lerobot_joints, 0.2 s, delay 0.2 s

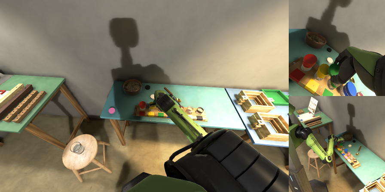R joints -4 32 123 -79 45, 469 -339 121, 18 -10 -98, 84 -50 20, 38, tips 15 17 124, 24 70 126, 6 69 125, -10 43 56. Torso joints 749. Base. Head -30 49. Camera 117 -40 701, 57 -33 -75, -50 -87 0
{"j1.pos": -4.5, "j2.pos": 31.8, "j3.pos": 122.8, "j4.pos": -78.6, "j5.pos": 44.9, "grip.pos": 39, "thumb_x.pos": 14.7, "thumb_y.pos": 16.9, "thumb_z.pos": 124.4, "index_x.pos": 23.8, "index_y.pos": 70.2, "index_z.pos": 125.8, "middle_x.pos": 5.6, "middle_y.pos": 68.7, "middle_z.pos": 125.1, "ring_x.pos": -9.9, "ring_y.pos": 43.1, "ring_z.pos": 55.7, "t1.pos": 749.1, "forward.pos": 0.0, "left.pos": 0.0, "turn_left.pos": 0.0, "pan.pos": -30.1, "tilt.pos": 49.0}

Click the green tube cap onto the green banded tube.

{"j1.pos": -11.2, "j2.pos": 39.6, "j3.pos": 123.8, "j4.pos": -74.7, "j5.pos": 54.4, "grip.pos": 24, "thumb_x.pos": 16.7, "thumb_y.pos": 41.6, "thumb_z.pos": 119.4, "index_x.pos": 22.1, "index_y.pos": 56.9, "index_z.pos": 122.6, "middle_x.pos": 5.5, "middle_y.pos": 56.8, "middle_z.pos": 121.2, "ring_x.pos": -9.9, "ring_y.pos": 43.1, "ring_z.pos": 55.6, "t1.pos": 749.1, "forward.pos": 0.0, "left.pos": 0.0, "turn_left.pos": 0.0, "pan.pos": -30.0, "tilt.pos": 49.0}
